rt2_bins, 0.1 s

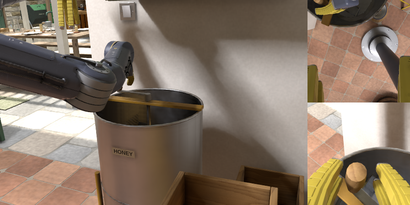R 532 355 418, 2 80 -60, 100 -3 0, 51. L 373 243 653, 0 0 -100, -8 -100 0, 110. Camera 465 -874 751, 15 93 -33, 98 -18 -4

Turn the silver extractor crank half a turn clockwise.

0 127 127 128 129 128 131 151 128 128 128 128 128 128 0
